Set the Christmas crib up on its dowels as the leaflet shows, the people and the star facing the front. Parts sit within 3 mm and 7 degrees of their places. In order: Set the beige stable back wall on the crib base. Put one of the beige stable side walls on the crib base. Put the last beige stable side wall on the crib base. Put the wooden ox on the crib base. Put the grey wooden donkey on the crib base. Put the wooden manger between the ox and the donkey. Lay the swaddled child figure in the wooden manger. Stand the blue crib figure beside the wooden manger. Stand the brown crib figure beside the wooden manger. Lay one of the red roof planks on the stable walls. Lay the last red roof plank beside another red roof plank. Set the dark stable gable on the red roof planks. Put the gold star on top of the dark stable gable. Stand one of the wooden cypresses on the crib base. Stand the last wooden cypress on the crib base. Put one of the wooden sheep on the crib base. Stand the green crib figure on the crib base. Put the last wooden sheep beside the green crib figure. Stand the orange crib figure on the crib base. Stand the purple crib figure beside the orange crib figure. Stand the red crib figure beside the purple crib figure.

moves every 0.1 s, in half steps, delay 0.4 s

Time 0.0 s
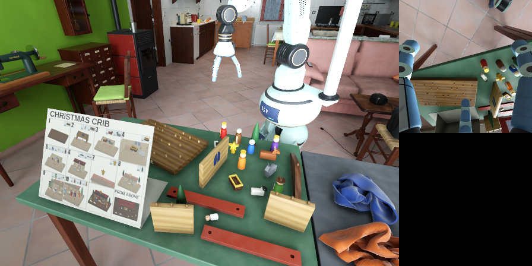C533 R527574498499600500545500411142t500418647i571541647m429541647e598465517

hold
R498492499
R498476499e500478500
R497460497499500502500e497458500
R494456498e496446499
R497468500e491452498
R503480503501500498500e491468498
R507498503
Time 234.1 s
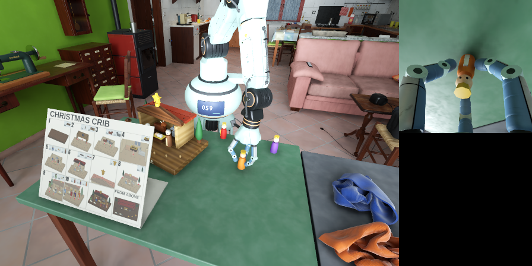C533 R542630405491599495600509501033t500476647i521512647m478512646e534492450

Rt500504498i493496497m507496497
Rt500509496i488493493m512493494
Rt500511495i486492492m514492493
hold
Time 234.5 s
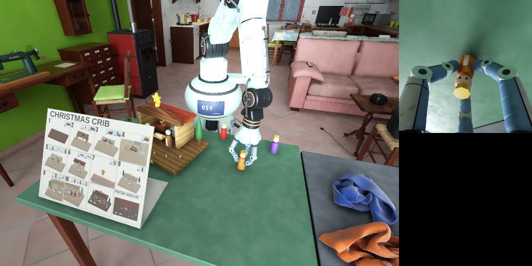C533 R542630405491599495600509501025t500480647i517510647m481511647e534492450

hold
R500480500500504500500i487493493
R496460499498514499500
R480444497495544496500
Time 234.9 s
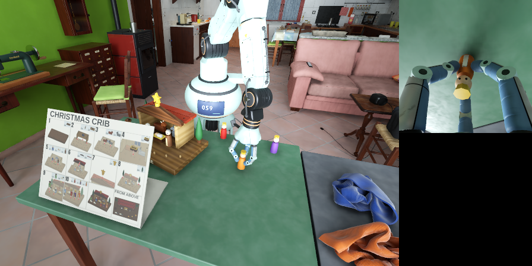C533 R542630405491599495600509501023t500481646i516509646m482510646e534492450

R463440496495576493500
R451446494495592491500
R448456492493600492500
R448464494493604492500
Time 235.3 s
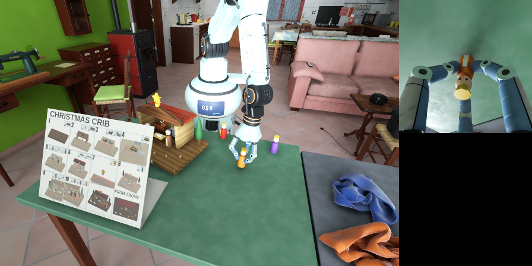C533 R542626405491599495600508496022t500482646i516509646m482510646e533489452

R448468497495606491500
R450472498496606492500
R450476498496604492500
R450480501496604492500
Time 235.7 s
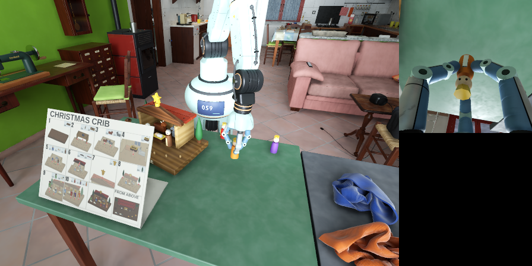C533 R532614404494600495578501437022t500482646i516509646m482510646e526481457

R451482504499604492500
R451484504499604492500
R452488505499602492500i486494493
R451492507501604493500
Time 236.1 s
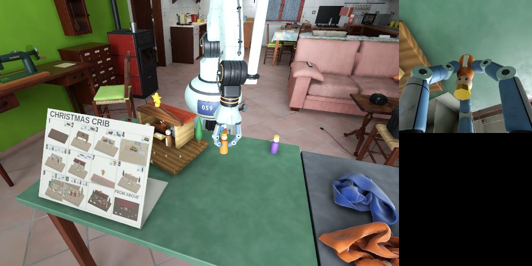C533 R521608403497600495510495401022t500482646i516509646m482510646e519478461

R450496508501604493500
R448498510501604493500
R447502512503604493500
R444506512503604493500
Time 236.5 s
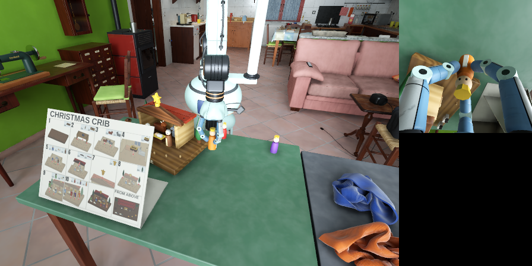C533 R511604404500600495436496423022t500482646i516509646m482510646e513475463

R444510512503602493500
R442514512503604493500
R439520515506604492500
R443534513506596492500
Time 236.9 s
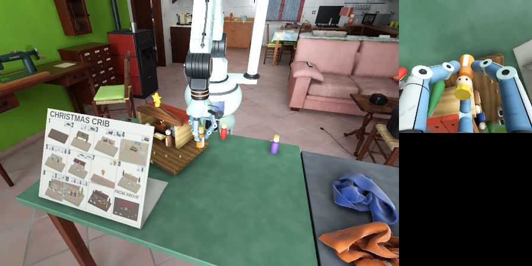C533 R500604406503600495400502490022t500482646i516509646m482510646e507475464

R450546511505586494500
R468548508504558498500
R489542504503528500500
R500524500500510500500
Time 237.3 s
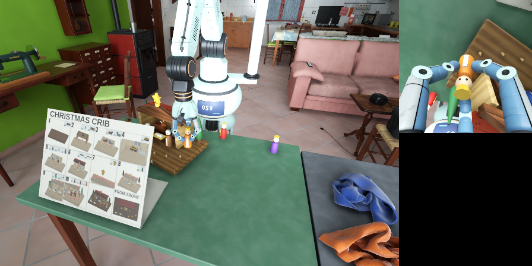C533 R487607409506600495423507563022t500482646i516509646m482510646e499477464

R502508501
hold
hold
R500502497501500498500t500509496m514492492
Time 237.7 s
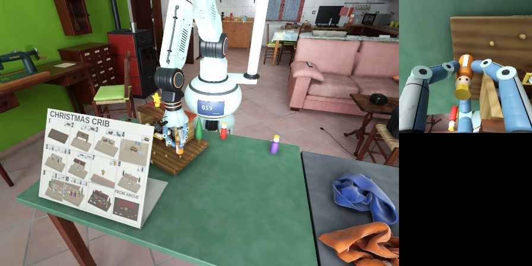C533 R480617411507600496458507591022t500482646i516509646m482510646e494483459

R499504494503500500500
R500508497
R500508500
R500508500
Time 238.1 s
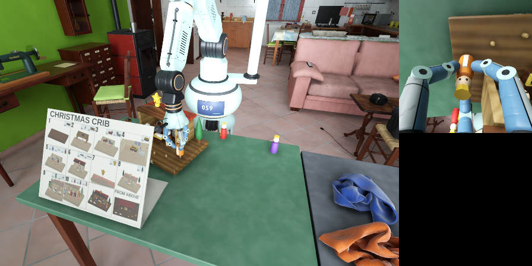C533 R480618411507600495459507591022t500482646i516509646m482510646e493483459

R500508500
R500508500
R500508500
R500508500
